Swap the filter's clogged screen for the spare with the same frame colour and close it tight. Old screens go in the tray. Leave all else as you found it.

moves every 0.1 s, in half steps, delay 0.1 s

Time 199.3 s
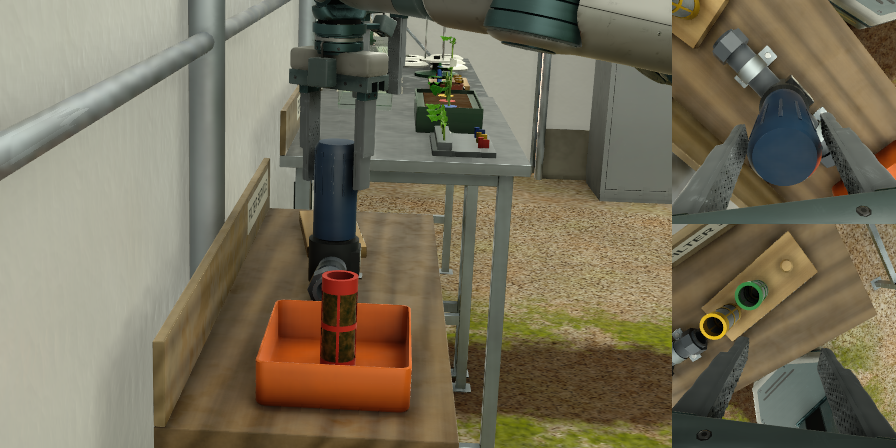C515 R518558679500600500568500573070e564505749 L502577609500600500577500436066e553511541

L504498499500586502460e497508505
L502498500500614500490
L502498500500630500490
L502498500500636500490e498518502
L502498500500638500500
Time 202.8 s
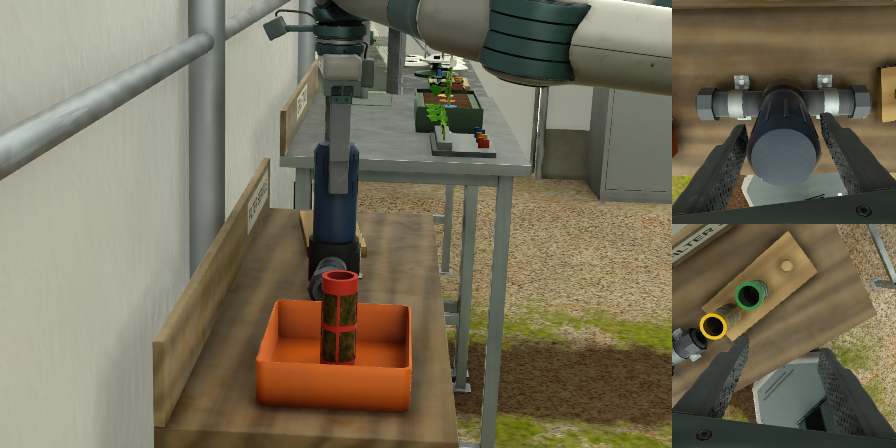C515 R518558679500600500568500573070e564505749 L501578609500600500474500597073e552520541

L503498497500364500500
L502498500500364500500
L502496500500366500500e500492508
L502496500500366500500
L503496497500366500500
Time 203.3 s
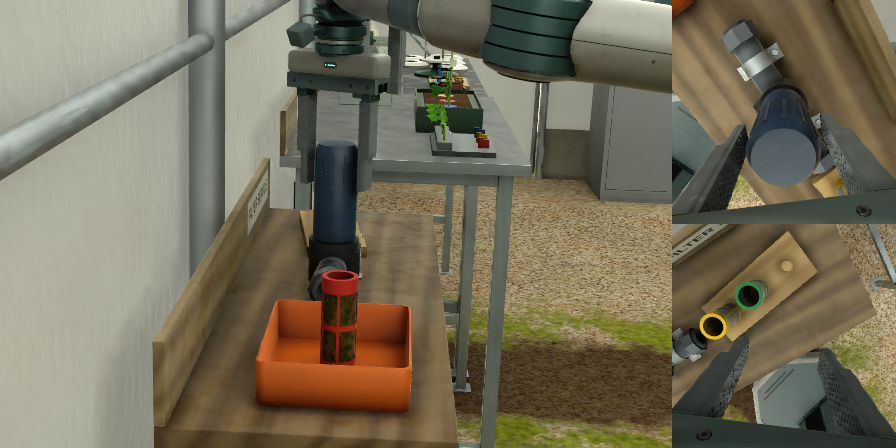C515 R518558679500600500568500573070e564505749 L501578609500600500404500529073e552518541

L504498499500364500500e499496506
L503498497500364500500
L502498500500364500500e500492508
L504498499500366500500
L502498500500366500500e502490508
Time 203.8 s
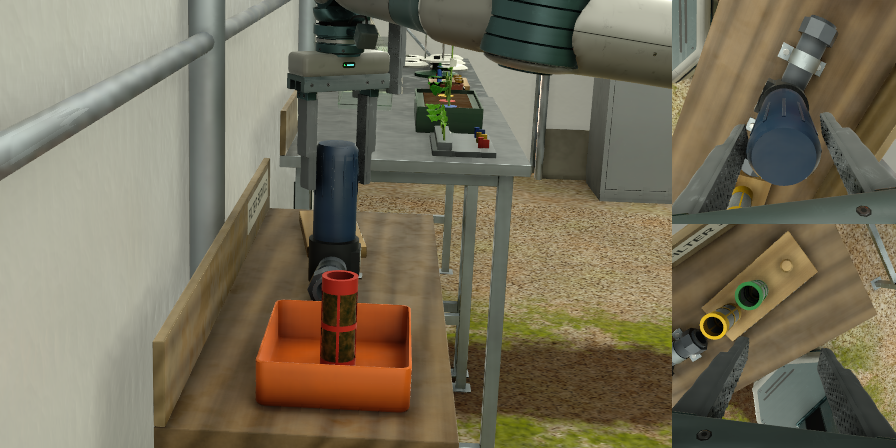C515 R518558679500600500568500573070e564505749 L501578609500600500425500434073e552516541

L503498497500366500500
L502498498500364500500
L503498497500364500500e501490506
L504498499500364500500
L504498499500366500500
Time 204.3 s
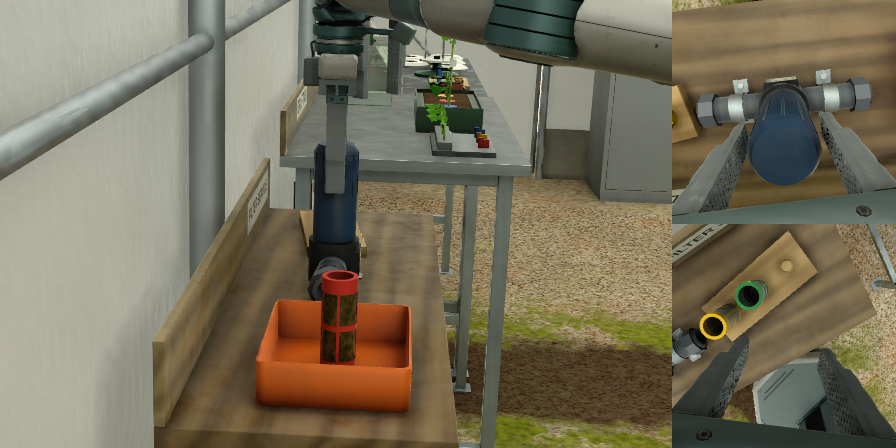C515 R518558679500600500568500573070e564505749 L502578609500600499517499401073e553514541

L502498500500370500500e503488505
L502498498500388500500
L503496497500412502500
L504498499500446502500
hold
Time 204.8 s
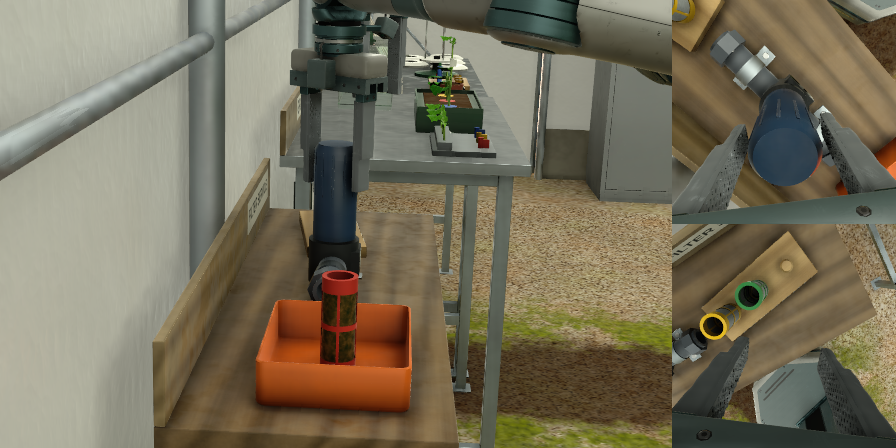C515 R518558679500600500568500573070e564505749 L502578609500600499581500441073e553511541

hold
hold
hold
L502498498502514500460
L503498497500534500460
L503498497500572500460
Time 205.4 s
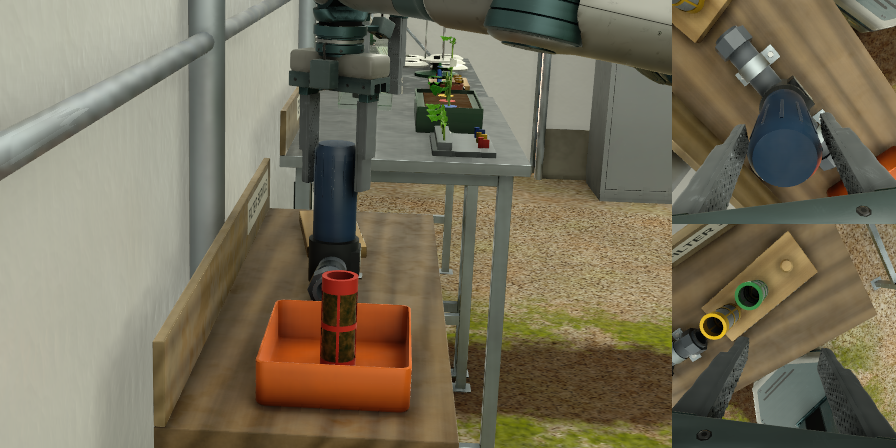C515 R518558679500600500568500573070e564505749 L502578609500600500579500438058e553512541

L502498500500606500490
L502498500500628500490e497516505
L502498500500636500490
L502498500500638500500
L502498500500638500500e497512507
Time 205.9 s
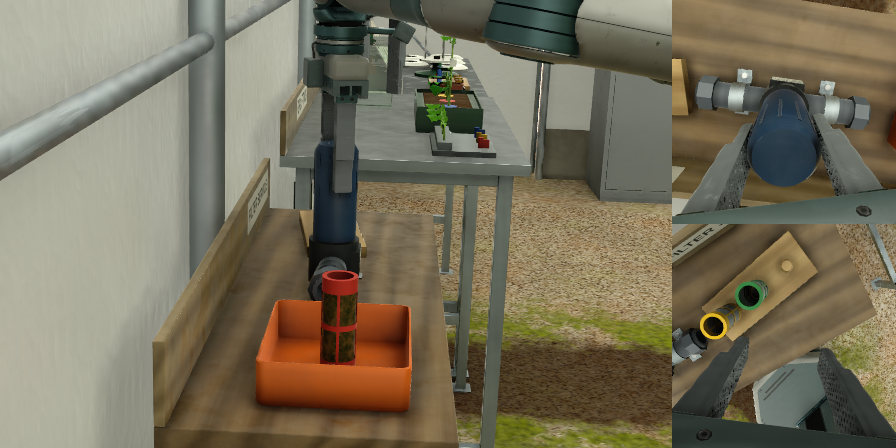C515 R518558679500600500568500573070e564505749 L502578609500600500501500400058e553515541

L502498500500638500500
L502498500500638500500
L502498500500638500500e497512507
L502498500500638500500
L502498500500638500500
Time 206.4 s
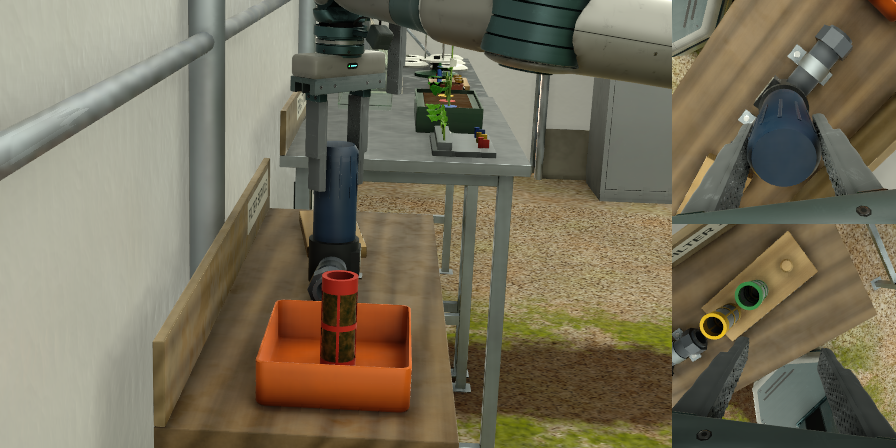C515 R518558679500600500568500573070e564505749 L502578609500600500415500448058e552517541

L502498500500638500500e497512507
L502498500500638500500
L502498500500638500500e499504506
L502498500500638500500
L502498500500636500500
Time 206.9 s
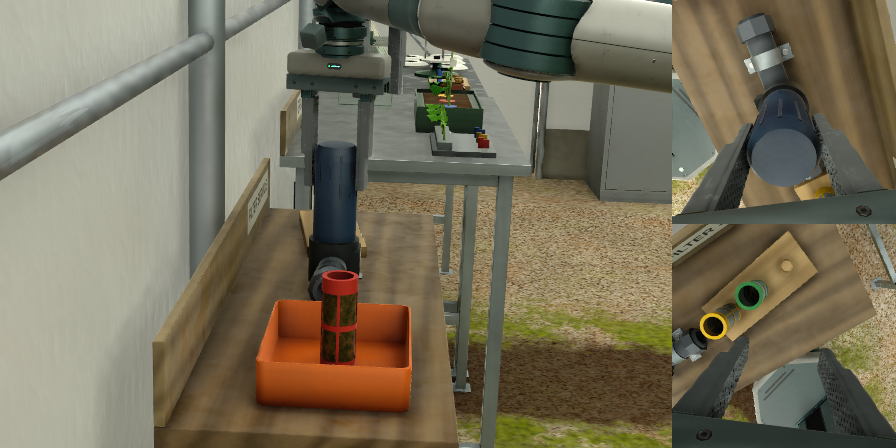C515 R518558679500600500568500573070e564505749 L502578609500600500412500547058e552518541

L502498500500616500500
L502498500500596500500
L502498500500578500500e499502506
L502498500500568500500
L502498500500558500500
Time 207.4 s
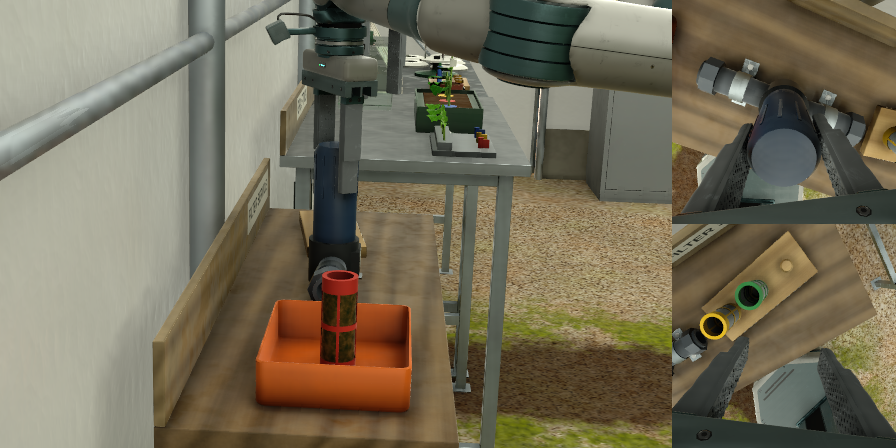C515 R518557679500600500568500573070e564505749 L501578609500600500465500594058e552520541

L502498500500550500500
L504498499500544500500
L504498499500540500500
L504498499500536500500
L504498499500534500500
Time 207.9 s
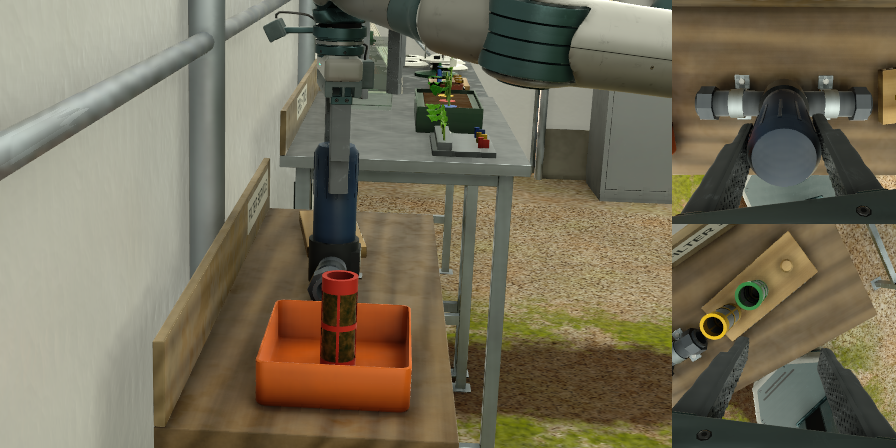C515 R518558679500600500568500573070e564505749 L501578609500600500497500600058e552520541

L502498500500524500500
hold
hold
hold
L504498499500510500500
L504498499500520500500
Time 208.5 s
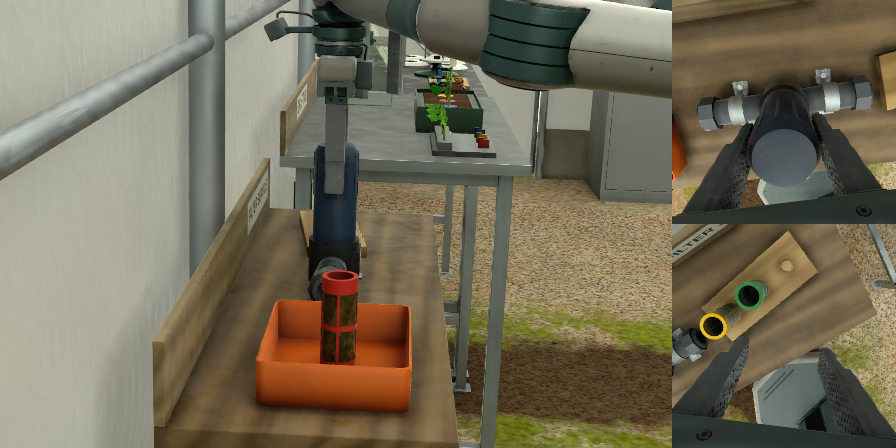C515 R518558679500600500568500573070e564505749 L501578609500600500507500600058e552521541

L504498499500528500500
L504498499500530500500e499496506
L504498499500524500500
hold
hold
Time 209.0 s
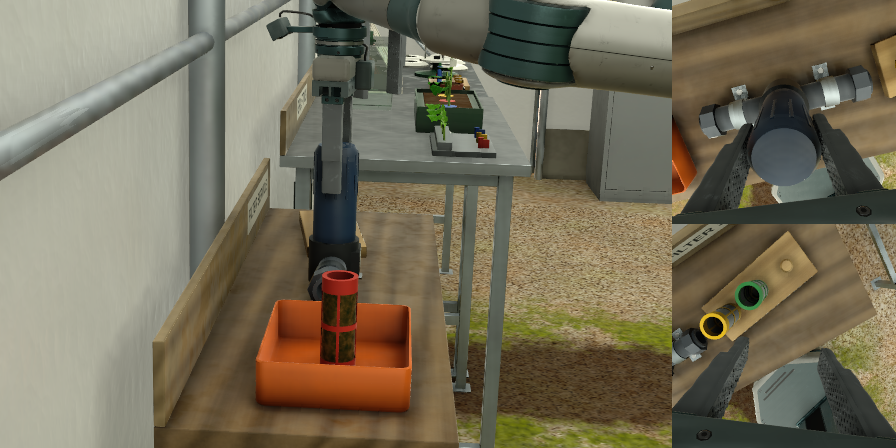C515 R518557679500600500568500573070e564505749 L502578609500600500520500598059e552520541

hold
L502498500500504500540
L502498500500504500540
L502498498500504500531
hold
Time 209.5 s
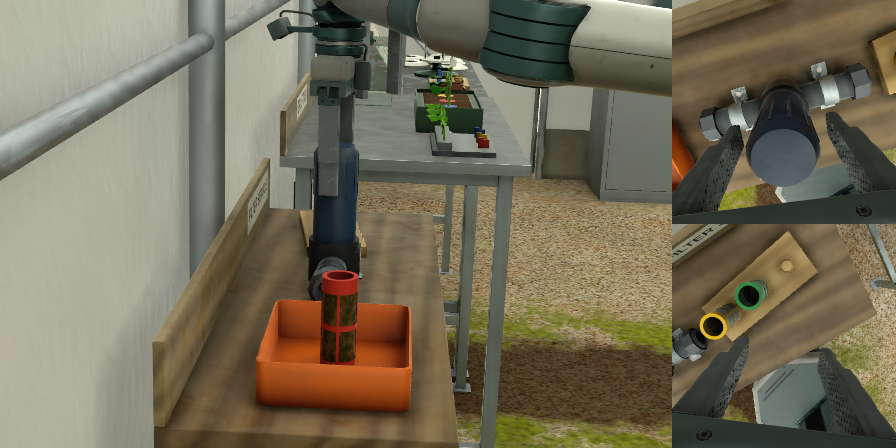C515 R518558679500600500568500573070e564505749 L501578609500600500522500598098e552520541

L503494497
L503478497
L504458499
L502428500
L502406500
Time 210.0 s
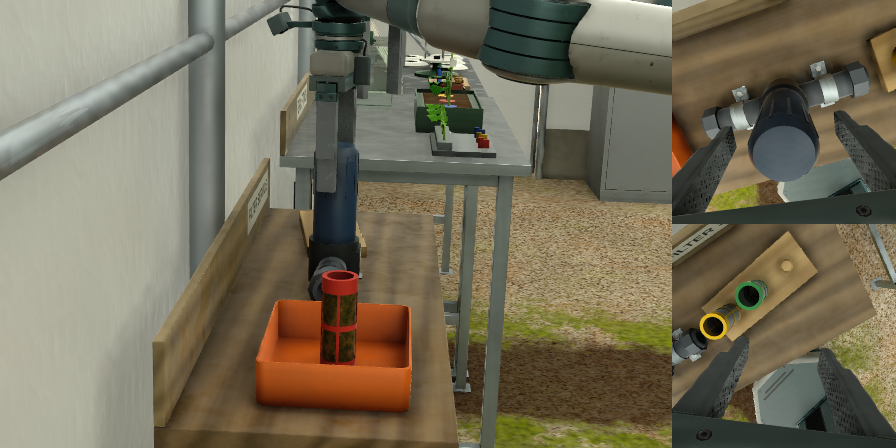C515 R518558679500600500568500573070e564505749 L502574609500600500523500597100e552517542

L503388497
L506382492e513432520
L515388474e516432498
L524404452e524426468
L533436427e524444435
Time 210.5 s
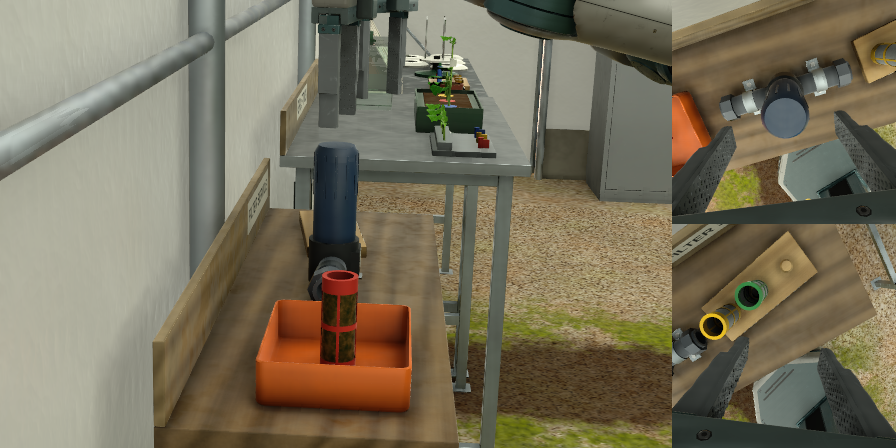C515 R518558679500600500568500573070e564505749 L502551607500600500523500597100e555503541

L535464412
L533486421
L525496439
L517498467
hold
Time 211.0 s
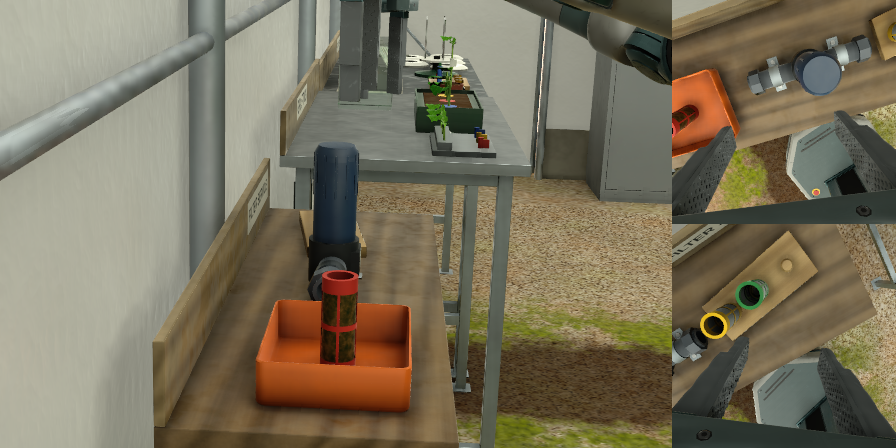C515 R518557679500600500568500573070e564505749 L508545592500600500523500597100e559499526

L505498497
hold
hold
hold
hold
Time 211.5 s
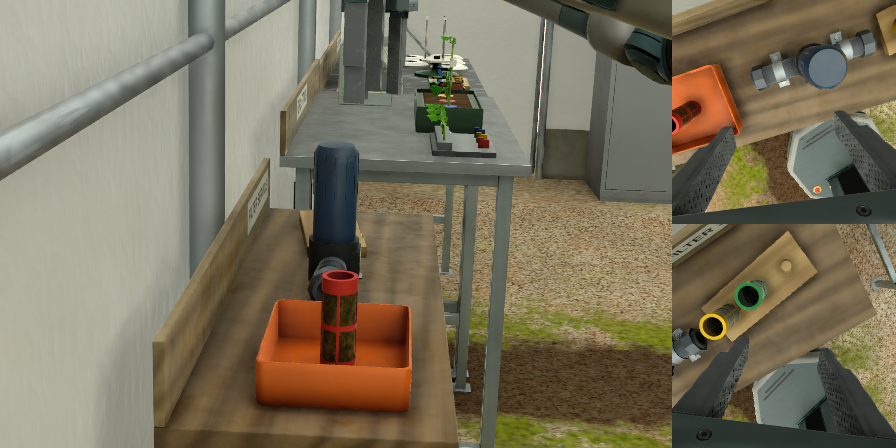C515 R518558679500600500568500573070e564505749 L509545591500600500523500597100e560499526

hold
hold
hold
hold
hold
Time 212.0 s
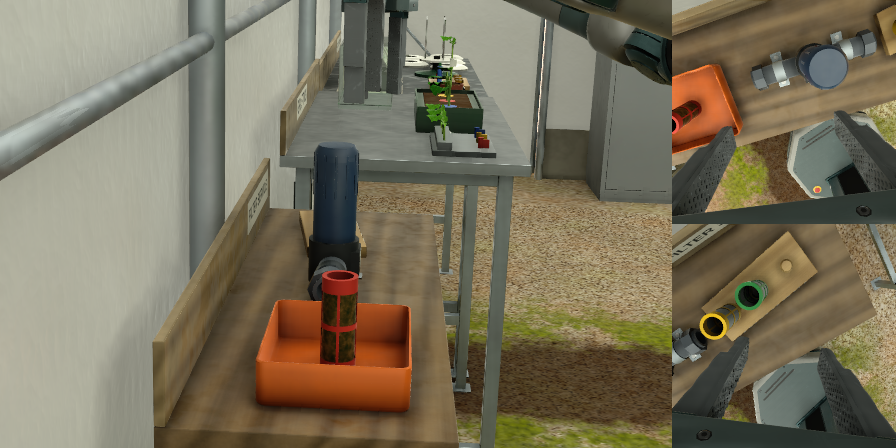C515 R518558679500600500568500573070e564505749 L509545591500600500523500597100e560499526

hold
hold
hold
hold
hold
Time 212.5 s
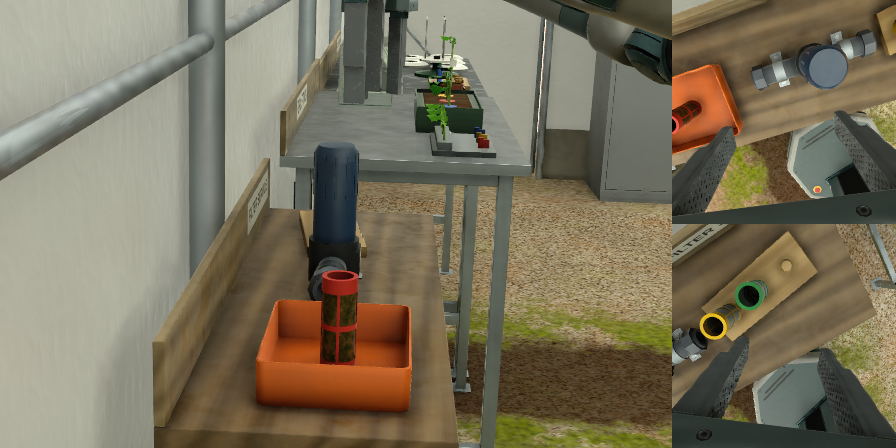C515 R518558679500600500568500573070e564505749 L509545591500600500523500597100e560499526

done
